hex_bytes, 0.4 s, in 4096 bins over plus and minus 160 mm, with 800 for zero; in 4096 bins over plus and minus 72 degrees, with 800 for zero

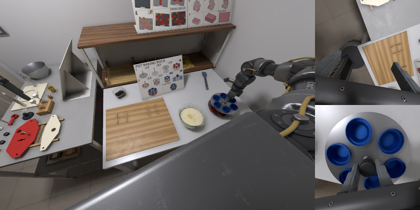R 521 633 504, 0 100 0, 68 0 73, 34. L -449 267 166, 0 100 0, 31 0 95, 110. Base. Head -26 54. Camera 1509, 0 81 58, 100 0 0

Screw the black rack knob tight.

8018008008037F4A64FFC800800800800800800000800800800800800
